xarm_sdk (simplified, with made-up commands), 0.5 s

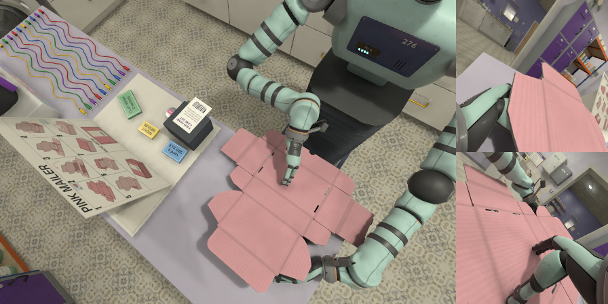R 472 -34 868, 26 0 -97, 88 42 24, 81, tips 13 -11 103, 18 89 104, 3 90 105. L 702 81 893, -1 -99 -14, -99 -1 17, 81, tips 13 10 103, 18 -89 104, 3 -90 105. Base. Camera 698 -23 1591, -21 -26 -94, -61 79 -9
right.set_servo_cartesian([472.2, -34.1, 867.7, 166.2, 6.3, 113.8])
right.set_gripper_position(850)
right.move_thumb(13.1, -10.7, 103.2)
right.move_index(17.8, 89.3, 104.2)
right.move_middle(3.2, 89.7, 105.2)
left.set_servo_cartesian([702.1, 80.7, 893.1, 129.8, -77.5, -39.9])
left.set_gripper_position(850)
left.move_thumb(12.6, 10.4, 103.3)
left.move_index(17.8, -89.1, 104.2)
left.move_middle(3.1, -89.8, 105.3)
base.move(0.0, 0.0, 0.0)

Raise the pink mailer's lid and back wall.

right.set_servo_cartesian([476.0, -34.3, 860.5, 180.2, -0.6, 114.5])
right.move_thumb(12.6, -10.3, 103.3)
right.move_index(17.8, 89.0, 104.3)
right.move_middle(3.4, 89.6, 105.3)
left.set_servo_cartesian([685.2, 80.8, 908.0, 111.1, -79.6, -21.6])
left.move_thumb(12.7, 10.3, 103.3)
left.move_index(17.8, -89.0, 104.3)
left.move_middle(2.6, -90.3, 105.3)
base.move(0.1, 0.1, 0.0)
